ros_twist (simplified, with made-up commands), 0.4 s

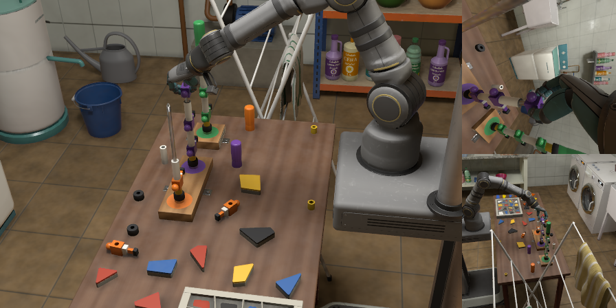R 568 -112 272, 1 -54 -84, 100 3 0, 17, tips 12 25 104, 20 54 105, 6 54 105. Base. Camera 158 1237 1069, 18 -79 -58, -98 -19 -4

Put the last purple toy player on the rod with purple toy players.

twist: {linear: {x: -0.001, y: 0.000, z: -0.024}, angular: {x: -0.01, y: 0.00, z: 0.00}}
gripper: {position: 0.002}
thumb: {thumb_x: 0.000, thumb_y: 0.000, thumb_z: 0.000}
index: {index_x: 0.000, index_y: 0.000, index_z: 0.000}
middle: {middle_x: 0.000, middle_y: 0.000, middle_z: 0.000}
cmd_vel: {linear: {x: 0.000, y: 0.000}, angular: {z: 0.000}}
